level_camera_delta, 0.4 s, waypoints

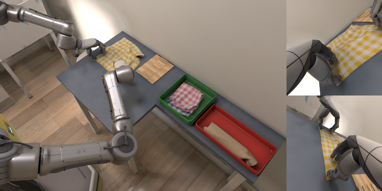R -197 944 784, -8 97 22, -26 -23 94, 37, tips 14 22 135, 25 75 135, 6 76 135, -11 76 131. L -333 946 949, 19 98 9, -80 21 -56, 40, tips 14 -22 134, 25 -78 135, 7 -78 135, -11 -78 131. Base. Camera 968, -6 83 56, 100 7 0

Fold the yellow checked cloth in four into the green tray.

R505492505495528500502t500500499i500503500m500502500r500502500 L501503501498498504504t500503501i500499500m500499500r500499500 B500500500
